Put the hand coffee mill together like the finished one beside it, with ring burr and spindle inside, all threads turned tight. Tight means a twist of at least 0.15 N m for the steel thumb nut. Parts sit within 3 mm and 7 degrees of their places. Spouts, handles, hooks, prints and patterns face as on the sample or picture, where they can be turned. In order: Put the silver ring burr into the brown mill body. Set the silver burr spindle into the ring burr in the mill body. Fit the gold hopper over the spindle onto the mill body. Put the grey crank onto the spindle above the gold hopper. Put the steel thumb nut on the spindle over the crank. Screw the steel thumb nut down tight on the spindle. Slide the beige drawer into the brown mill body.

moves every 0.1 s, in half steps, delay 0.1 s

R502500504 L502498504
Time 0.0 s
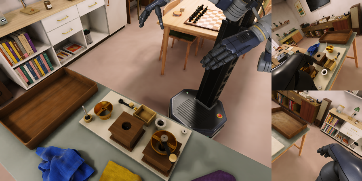C547 R516602461495596473408507539096t515488623i521606624m504606625r487607622l472604602e615580455 L572599380474595515591519536096t515512623i521394624m504394625r487393622l472396602e646619402

R499498503
R498496501498500501500
R494494496496498502500
R488490492493496503500e482504495 L499500503
R484484490491494504500e477510493
R481478487491492504500e472510491
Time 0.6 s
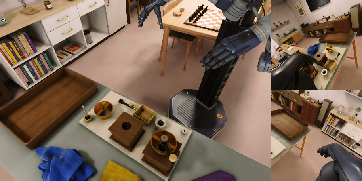C547 R515600459495595470408506538096t515488623i521606624m504606625r487607622l472604602e613580454 L572599380474595515591519536096t515512623i521394624m504394625r487393622l472396602e646619402

R476474482490492507500e465506492
R473468480486490509500e463508491
R472464478485486511500e459512493
R469456477486482513500e452514491
R467450476485480516500e446516492
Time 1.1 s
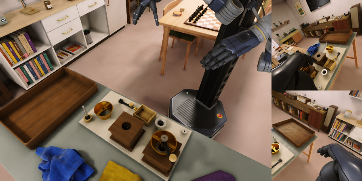C547 R507591452491591459404502526096t515488623i521606624m504606625r487607622l472604602e601584452 L572599380474595515591519536096t515512623i521394624m504394625r487393622l472396602e646619402

R464446475486478517500e440516495
R466442474488476521500e438518500
R469438477489472525500e434518504
R474436477492468526500e428520507 L502498504
R479436479496466529500e426520512
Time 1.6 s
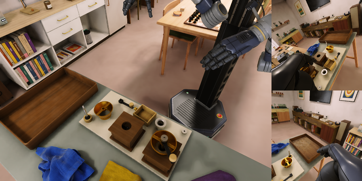C547 R497575444485583447401485503096t515488623i521606624m504606625r487607622l472604602e583588452 L572599380474595515591519536096t515512623i521394624m504394625r487393622l472396602e646619402

R484440479499464531500e424520518
R489444481504460533500e423522525
R497450484509458533500e421522530
R505460487512456534500e423522538
R511472490516452534500e424522544
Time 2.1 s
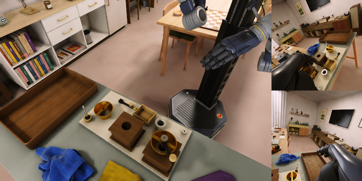C547 R494561438481581445416458467096t515488623i521606624m504606625r487607622l472604602e562594459 L572599380474595515591519536096t515512623i521394624m504394625r487393622l472396602e646619402

R517484494520450533500e425520552
R522496499521450532500e428520560
R523504502523450527500e430518563
R524508509522454519500e430510568
R520506515520460510500e429500570
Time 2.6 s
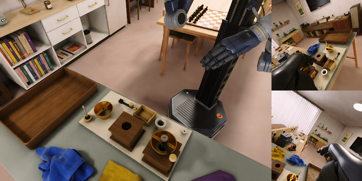C547 R499559437481587454455451426096t515488623i521606624m504606625r487607622l472604602e543598476 L572599380474595515591519536096t515512623i521394624m504394625r487393622l472396602e646619402

R511500519518474501500e430490572
R498486525512490492500e430480577
R488472526504506489500e432472582
R478462524498520490500e438468589
R473456523491528495500e445466596
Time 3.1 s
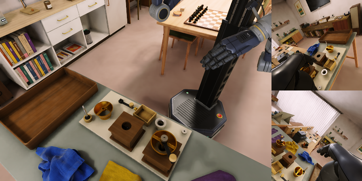C547 R499556443488592463463461416096t515488623i521606624m504606625r487607622l472604602e524592498 L572599380474595515591519536096t515512623i521394624m504394625r487393622l472396602e646619402

R474456521486530498500e455466603
R479460516482530499500e467466606
R483468515480526500500e479468607
R486482513480522500500e491470608
R491498513482520495500e500470608
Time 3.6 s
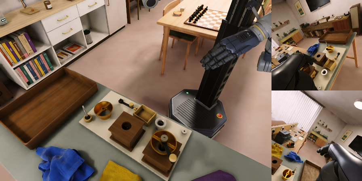C547 R492546447479587455442451434096t515488623i521606624m504606625r487607622l472604602e516583527 L572599380474595515591519536096t515512623i521394624m504394625r487393622l472396602e646619402

R493512514484516490500e509468604
R495524518485514487500e519468597
R497534521485514483500e527468596
R498540523486514480500e531468591
R497548528487514477500e537468584
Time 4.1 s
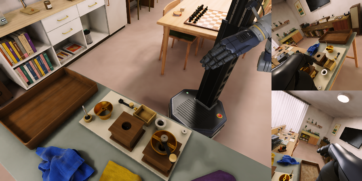C547 R490551451480582447429450450096t515488623i521606624m504606625r487607622l472604602e520576549 L572599380474595515591519536096t515512623i521394624m504394625r487393622l472396602e646619402

R497552532487514473500e542470575
R501554535487514471500e545470569
R502554539487516471500e547472564
R505552540487516473500e547472553
R505548540487516473500e546474547
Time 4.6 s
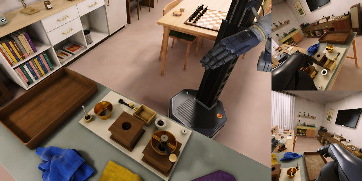C547 R490567460493578438411467468096t515488623i521606624m504606625r487607622l472604602e535566573 L572599380474595515591519536096t515512623i521394624m504394625r487393622l472396602e646619402

R506546537487516473500e544476542
R508542536488514475500e541478536
R507536534489514476500e539480532
R508532532490514478500e533480524
R509528529489512481500e531480519
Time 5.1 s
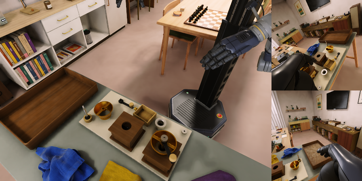C547 R491578469502570429402487485096t515488623i521606624m504606625r487607622l472604602e546561583 L572599380474595515591519536096t515512623i521394624m504394625r487393622l472396602e646619402

R507524525491512485500e528488518
R506516522494510487500e521490512
R505512515496506491500e516494510
R505508511497504493500e508494503
R505504506e506496504
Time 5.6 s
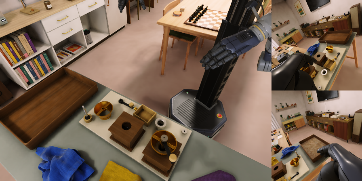C547 R492584475504565424400499494096t515488623i521606624m504606625r487607622l472604602e552558586 L572599380474595515591519536096t515512623i521394624m504394625r487393622l472396602e646619402

Re499494498
R503500501500500500500
R502498499
hold
hold
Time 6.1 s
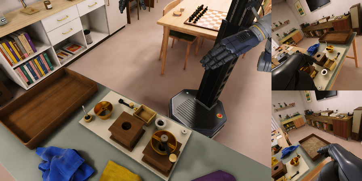C547 R493584475504564424400500495096t515488623i521606624m504606625r487607622l472604602e553558586 L572599380474595515591519536096t515512623i521394624m504394625r487393622l472396602e646619402

B506498504
B516494512
R499502498 B527489520
B535486526
B543483531
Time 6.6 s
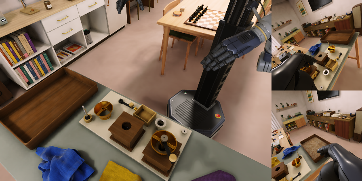C547 R486584467507564424400500491096t515488623i521606624m504606625r487607622l472604602e537558578 L569598375473595514590520540096t515512623i521394624m504394625r487393622l472396602e640619399

B550481536
B554480539
B556480541
B555480541
B554480539
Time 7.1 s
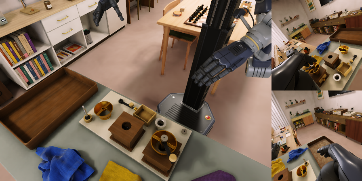C547 R461584436518564426403500476096t515488623i521606624m504606625r487607622l472604602e495558553 L556599357472595510583519552096t515512623i521394624m504394625r487393622l472396602e624619390

B550481536
B544483532
B536486527
B527489521
B517493513
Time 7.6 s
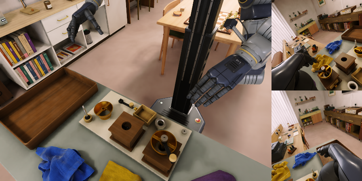C547 R445585408527564428406501465096t515488623i521606624m504606625r487607622l472604602e470558532 L549599341471595507577519561096t515512623i521394624m504394625r487393622l472396602e614619384

B508497506
hold
hold
hold
hold
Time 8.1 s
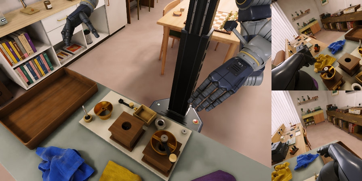C547 R443584403528564429407500463096t515488623i521606624m504606625r487607622l472604602e465558527 L549599338470595506575519563096t515512623i521394624m504394625r487393622l472396602e612619382

hold
hold
hold
hold
hold
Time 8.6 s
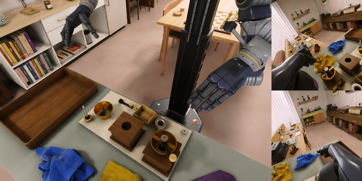C547 R443584402529564429407500463096t515488623i521606624m504606625r487607622l472604602e464558527 L548599337471595506575519563096t515512623i521394624m504394625r487393622l472396602e612619382

hold
R502506499 L502506499
R502516499e499516498 L500516500e499516498
R503528501e499530498 L501528502e500530496
R501536502e500540500 L503538501e501540497
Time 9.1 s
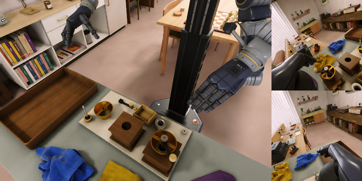C547 R443587402528564429407500463096t515488623i521606624m504606625r487607622l472604602e464561526 L548602337471595506575519563096t515512623i521394624m504394625r487393622l472396602e612623382

R503546501e500546500 L503546501e499544507
R503550501e500550500 L503550501e499546512
R503544503e500546500 L503544501e500542504
R502538504e500540500 L503540501e500540500
R503536501e497536499 L503536501e500538496
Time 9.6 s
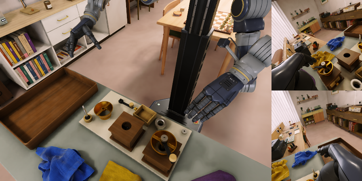C547 R443600402528564429407500463096t515488623i521606624m504606625r487607622l472604602e464574527 L548614337470595506575519563096t515512623i521394624m504394625r487393622l472396602e612635384

R503536501e497538499 L503538501e501540497
R503538501e497540499 L503540501e499540498
R503540501e499542498 L503540501e499540498
R503538501e499540498 L501538502e499540498
R503540501e499542498 L501540502e500540500
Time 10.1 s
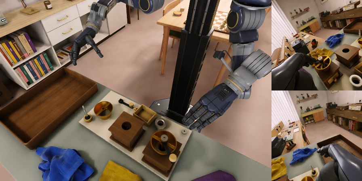C547 R443610402528564429407500463096t515488623i521606624m504606625r487607622l472604602e464583527 L548624337471595506575519563096t515512623i521394624m504394625r487393622l472396602e612644383

R503538501e499540498 L503538501e499540498
R503538501e499540498 L503538501e499540498
R503538501e499540498 L503538501e500540500
R503536501e499538498 L503538501e502538499
R501530502e497532499 L503530501e500536491
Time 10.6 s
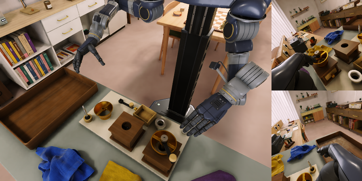C547 R443622402528564429407500463096t515488623i521606624m504606625r487607622l472604602e464596527 L548636337470595506575519563096t515512623i521394624m504394625r487393622l472396602e612657383

R501518502e497522499 L501518502e500526487
hold
hold
hold
hold
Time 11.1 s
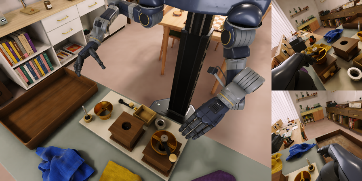C547 R443625402528564429407500463096t515488623i521606624m504606625r487607622l472604602e464598527 L548639337470595506575519563096t515512623i521394624m504394625r487393622l472396602e612660381

hold
L503500501
Ri499500500m500490500r500497501
Ri497500500m500466493r500476499l501488505
Ri495500500m501446471r501442481l504457504
Ri495500500m502452457r502441455l507438480
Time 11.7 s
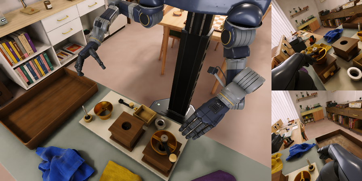C547 R443625402528564429407500463084t515488623i518605624m504568615r487575619l473586609e464599527 L548639338470595506575519563096t515512623i521394624m504394625r487393622l472396602e612660382

Rm502475463r502465451l505452456
Rm501493481r501491469l502480458
Rm500498493l501498479
Rm500500495
Rr501500498l501500498
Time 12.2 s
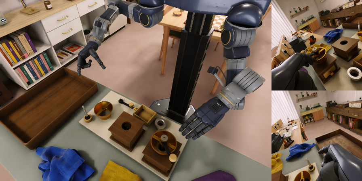C547 R443625402528564429407500463072t515488623i515605624m506543577r490540570l479538563e464599527 L548639338470595506575519563096t515512623i521394624m504394625r487393622l472396602e612660382

Rr501500498
Rr500500498l500500498 Li498500500m500513500r500505501
Rr500500498 Li496500500m500539491r500528499l501515506
Rl500501499 Li495500500m501556468r501560478l505546502
Lm502544454r502557452l507562477
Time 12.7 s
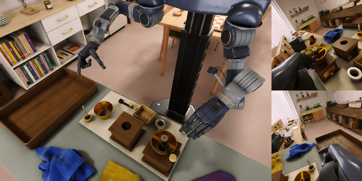C547 R443625402528564429407500463072t515488623i515605624m506544575r490540567l479538561e464599527 L548639338470595506575519563088t515512623i518395624m504424620r487414622l473406607e612660382

Rl500501499 Li498500500m502521461r505531448l505545454
Lm501505481l504516459
Lm500501494r500500490l501501482
Lr500500498l500499494
Lm500500499r500500499l500499497
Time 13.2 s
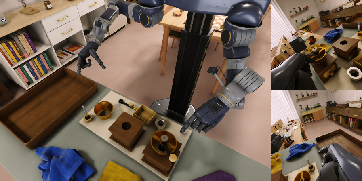C547 R443625402528564429407500463072t515488623i515605624m506544575r490540567l479539559e464599527 L548639338470595506575519563072t515512623i515394624m506457575r490460567l479462562e612660382

R510500498t500508502i500486502 L503498501501498502500t500492502i500508502
R520502491503498501500t500512502i500483502 L504496498503496501500t500488502i500511502l501500499
R539506480506496504500t500511501i500485501 L505494497506490504500t500489501i500512501
R562510467509494505500t500510500i500496500e464500460 L506490495511484506500t500490500i500511500
R581514456511492506500i500501500 L508486494515480508500t500491499i500510499
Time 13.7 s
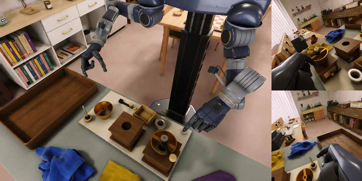C547 R451627398529568432408500460050t515501625i515588626m506544575r490540567l479539559e460599522 L549638337468594509570518570051t515499625i515410626m506456574r490460566l479461560e611660381

R590518452514492507500t500509501i501489500m500500498r500501498l500500499 L509484491516476510500t500490500i500511500
R595520447517492508500t500501500i500498500m500500499r500500499l501500500e433502394 L509482491517474512500t500489500i500512500
R596522446517490508500t500507500i500494500e438490370 L510482493517472514500t500489500i500505500
R597524448515490508500t501524497i501480497m500500498r500500498l500500498e448490359 L511484495516472515500t500492500i500505500
R595526449513492509500t500498500i500501500m500500501r499500500l500500501e465494344 L511484495516474515500t500498499i500506499
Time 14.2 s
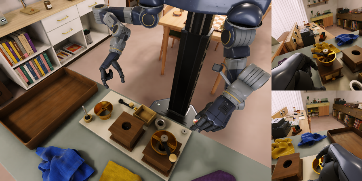C547 R476633384529579445412500453030t515515625i515576625m506544573r490540565l479539559e444599491 L550634335454588513548512587028t515483625i515423625m506456574r490460566l479461560e611660380

R595526449513492509500t500492500i500510500r500500501l500500501e480496339 L510482493514474516500t501485497i502521496m500500497r500500498l500500498
R595530449515490508500t499487500e498496340 L510484493514472516500t500498500i500503500m501500500r499500500l500500499
R595532449515490508500e517496342 L509484496513472518500t501484497i501512497m500500499r500500499l500500499
R595534449515490508500e534498350 L509482496511474519500t499506501i498490502m500500502r500500501l500500501
R594540452513490509500e547506364 L509484496511474519500
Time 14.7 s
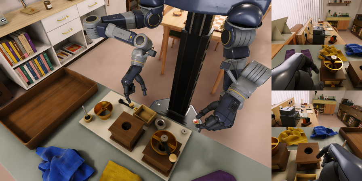C547 R501642370526587459416500446043t515507625i515586625m506544574r490540566l479539560e445598448 L552629333438577510523506597010t516471623i516436624m506457573r490460565l479461559e609661382

R591546453513490509500e558512378 L509484496509474520500
R582552458513490509500e561518399 L510484498507474519500
R568558466513492509500e558520420 L508486498506476517500i500499500
R549554477510494507500e545518446 L504488500504482514500
R527540487506494504500 L503492501503488507500
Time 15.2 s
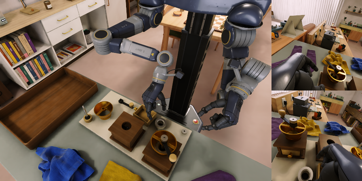C547 R520657360522593472420500439043t515507625i515586625m506544574r490540566l479539560e460602423 L554625331425566500500501600024t515481624i515426626m506457574r490460566l479461559e608663387

R511522495 L501494502502494504500
R503508501
hold
hold
hold
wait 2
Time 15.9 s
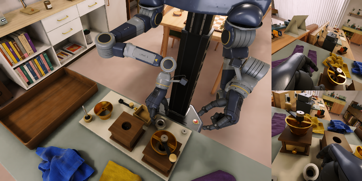C547 R522660359522594473421500438043t515507625i515586625m506544574r490540566l479539560e462604422 L554624331424564498498500600025t515481624i515426626m506457574r490460566l479461559e608663387

R499498503 L500498504
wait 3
R502508504
R502518504
R503530503499500503500
R504536500
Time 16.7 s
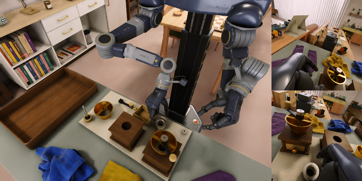C547 R522662359522594473421500438043t515507625i515586625m506544574r490540566l479539560e462605422 L554624331424564498498500600025t515481624i515426626m506457574r490460566l479461559e608663387

R504532498e505514497
R502522499e505502496
R503510501e500504500
Re500502500
hold
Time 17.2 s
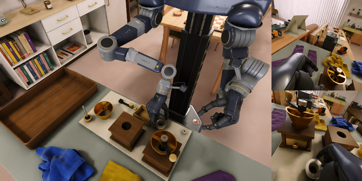C547 R523669358521594473421499438043t515507625i515586625m506544574r490540566l479539560e464608421 L554624331424564498498500600025t515481624i515426626m506457574r490460566l479461559e608663387

hold
R499500503t500504500i500496500
R499502503501500497500t500512500i500488500
Rt500512500
Rt501500500i500499500
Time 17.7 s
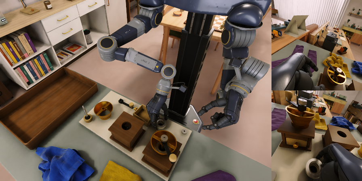C547 R523670358522594473421500438032t515515625i515579626m506544574r490540566l479539560e463609421 L554624331424564498498500600025t515481624i515426626m506457574r490460566l479461559e608663387

Rt500503499i500496499m500500499r500500499l500500499
Rt501510498i501489498m500500497r500500497l500500497
Rt501516498i502484498
R501496502m500500497r500500497l501501497
R501486502t501518497i501482497m500500497r500500497
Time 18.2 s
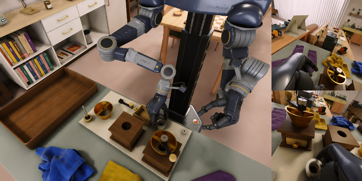C547 R523670359522594473421501438031t515515624i516578625m506544571r490540563l479539556e463609421 L554624331424564498498500600025t515481624i515426626m506457574r490460566l479461559e608663387

R499472503500498500500t501518497m500500497r500500497l501501498
R491448500500490500500m500500497r500500497l500500498
R478426495498484501500m500500497r500500497l500500498e466454527
R457418487498478501500e451444547
R436422481500474500500m500500497r499501498l500501498e447444562
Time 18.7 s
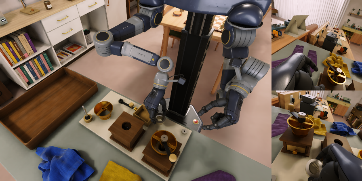C547 R518655357524594476429500430031t515515624i514577625m506544566r491540559l479540553e457600427 L554624331424564498498500600025t515481624i515426626m506457574r490460566l479461559e608662387

R422434479500472500500e445454576
R414446476499472498500e452468577
R406458473499472498500m500501498r500501499l500501499e463478572 Le498496505
R403472472498472501500e474488563
R413494474498474501500
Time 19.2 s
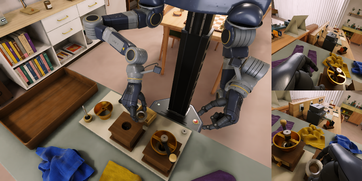C547 R494642350530594483450501414031t515515624i514577625m506545563r490541557l478542551e446591446 L553624331424565498498500600025t515481624i515426626m506457574r490460566l479461559e608663387

R428512478498478501500r500501499
R457524489500486500500
R484524499500494500500
R499514503
hold
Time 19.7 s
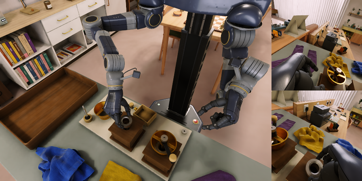C547 R483647347532594486460501409031t515515624i514578625m506545563r490542556l478542551e444596450 L553624331424565498498500600025t515481624i515426626m506457574r490460566l479461559e608663387

hold
R503498501
hold
Rt500518497i503482497r500501500
hold
L501498502
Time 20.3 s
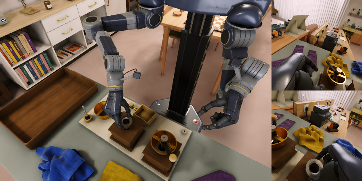C547 R484647347532594486459500409031t514515624i516578625m506545563r490543556l478542551e444596450 L553624331424565498498500600025t515481624i515426626m506457574r490460566l479461559e608663387

R503496501
hold
hold
hold
R499504503
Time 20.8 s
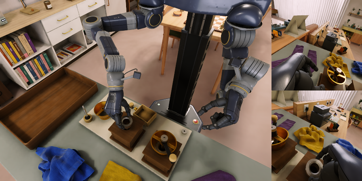C547 R484647347532594486459500409031t513515624i516578625m506545563r490543556l478542551e444596450 L553624331424565498498500600025t515481624i515426626m506457574r490460566l479461559e608663386

R499512503
R499518503502500499500t503518498i501482497e500506500
R501520502e501506497
R501522502e501508497
R501518502
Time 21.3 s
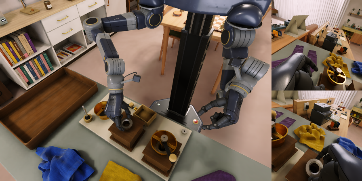C547 R484653347532594487460501409031t514515625i515578625m506545563r490543556l478542551e445598450 L553624331424565498498500600025t515481624i515426626m506457574r490460566l479461559e608663386

R501508502
hold
hold
Rt501514498i501486498 L489502505t500496500i500505500
R501502502t500505500i500495500 L474506510500502500500t500495500i500506500
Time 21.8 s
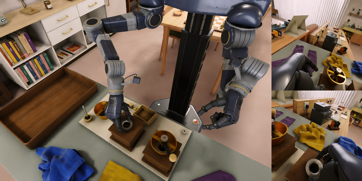C547 R484653347532594487460501409031t515515625i515577625m506545563r490543556l478542551e445599450 L553624331424565498498500600023t515480624i515427626m506457574r490460566l479461559e607663386

R499492503t500499500i500501500 L450512516500504500500t500495500i500506500
R497480503t500498500i500502500 L429516522500506500500t500496500i500504500
R494460505t500497500i500503500 L413518527500508500500t500496500
R488446512499502498500t500494500i500506500m500499502r500499502l500499501 L404520531499508503500t501493499i501510498m500500499r500500499l500500499
R477442531495512494500m500499506l500498503e490476540 L402522532499508503500t500499500i500501500m499500500r500500501l501500500
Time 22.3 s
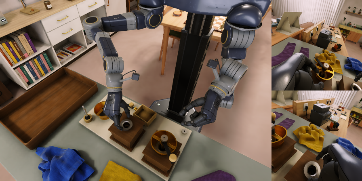C547 R482646348533594487459501409037t514511625i515582626m506545563r490542557l478542551e444596451 L532629337423564503504500600011t515472624i515436625m506457574r490460566l479461559e602664389

R464446550492522488500r500498506l501498506e483482568 L402522532500508500500m499500500
R453456566491526485500t501500500m500500506r500499504l500500504e484492589 L403522534500508500500m500500501r500500501l500500501
R450466574490528483500m500500506l500500503 L401522533498508501500
R450472578488530484500r500500502l500500502 L402522530498508501500
R450476578488528484500 L403522529500508500500e469486477
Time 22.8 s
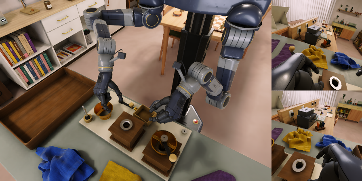C547 R470635364539586469438500422040t515509625i515584625m506544573r490541562l478540557e441595476 L505635346424564509512500599012t515473624i515435626m506457575r490460567l478461560e595663387

R450476578487528486500m500500501r500500502 L404522531501506502500m500500499e466484474
R452478577487528486500r500500502l500500501 L404520531501506502500
R453480579487528486500r500500502e534520601 L403520529498508501500
R453482579486530489500e542518600 L403520529498508501500
R453484579484530490500l501499501e552526597 L405522529501508502500
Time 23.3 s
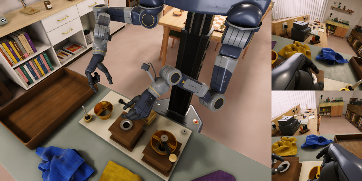C547 R456629385538576447419500442040t515509625i515585625m506544574r490541565l478540559e449601506 L478642355425564514519500598013t515473624i515435626m506456574r490460567l478461560e584657381

R453484579484528490500e560532591 L405522529501508502500
R457484573485524492500e561528575 L405522529500508500500
R464488561486522493500e556524560 L405522529500508500500
R476492544491516495500 L412518525501506502500
R486494526495510498500 L424516522501506502500
